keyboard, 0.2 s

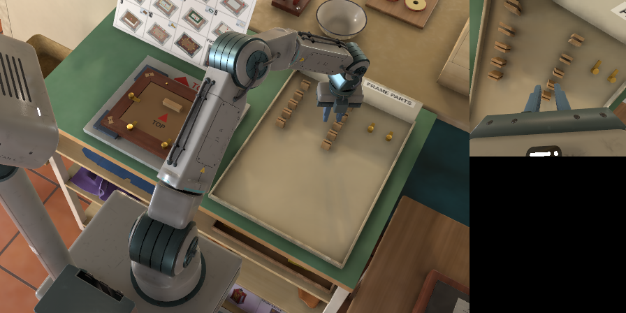R 311 1237 888, 0 100 1, 100 0 0, 25. Base. Camera 1319, 3 85 52, 100 -4 0

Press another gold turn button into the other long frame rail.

> d52 w4 e13
